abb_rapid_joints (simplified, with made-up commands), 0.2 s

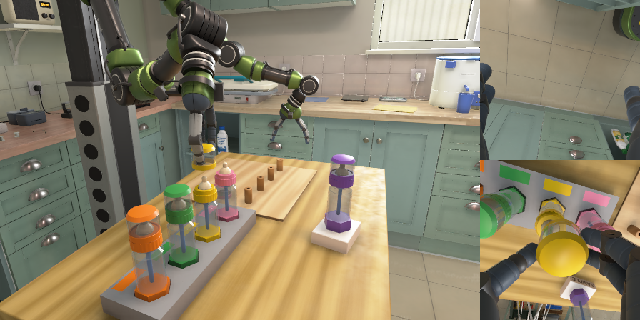R joints 31 22 96 -27 -91 -139, 518 -539 1073, -1 4 -100, -18 98 4, 38, tips 0 -27 144, 12 28 146, -12 28 146. L joints 0 39 37 0 -116 0, 601 220 895, 0 0 -100, -100 0 0, 126, tips 0 75 145, 12 -74 147, -12 -74 147. Torso joints 765. Base. Camera 748 -1087 1262, -26 91 -33, 96 26 -2
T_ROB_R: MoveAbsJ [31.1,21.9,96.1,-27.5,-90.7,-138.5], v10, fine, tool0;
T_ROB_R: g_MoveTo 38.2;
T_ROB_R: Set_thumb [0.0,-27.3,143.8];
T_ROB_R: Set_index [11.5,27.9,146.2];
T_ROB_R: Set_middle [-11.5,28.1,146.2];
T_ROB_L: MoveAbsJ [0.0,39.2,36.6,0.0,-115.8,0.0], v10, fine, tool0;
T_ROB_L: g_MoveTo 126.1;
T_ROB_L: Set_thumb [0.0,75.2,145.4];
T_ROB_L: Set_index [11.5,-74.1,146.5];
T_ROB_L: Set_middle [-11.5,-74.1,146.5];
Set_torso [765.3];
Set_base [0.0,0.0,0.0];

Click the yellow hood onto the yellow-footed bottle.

T_ROB_R: MoveAbsJ [32.0,22.8,93.4,-27.9,-88.6,-137.3], v80, fine, tool0;
T_ROB_R: g_MoveTo 23.6;
T_ROB_R: Set_thumb [0.0,1.9,132.4];
T_ROB_R: Set_index [11.5,3.2,138.2];
T_ROB_R: Set_middle [-11.5,3.6,138.3];
T_ROB_L: MoveAbsJ [0.0,39.2,36.7,0.0,-115.9,0.0], v10, fine, tool0;
Set_base [0.1,0.0,0.0];
